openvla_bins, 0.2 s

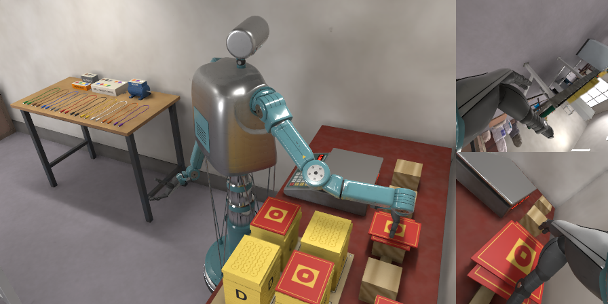R 612 260 1387, 10 83 54, 49 -51 70, 96, tips 15 -37 106, 21 130 107, 4 130 108. L -381 192 1954, -88 -9 -48, 29 -88 -37, 96, tips 15 12 123, 21 -106 124, 4 -106 125. Base. Camera 1933, -7 -84 -54

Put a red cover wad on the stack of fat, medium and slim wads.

132 137 137 127 126 125 255 128 128 128 128 128 128 128 128 128 128 128 128 128 128 128 255 128 128 128 128 128 128 128 128 128 128 128 128
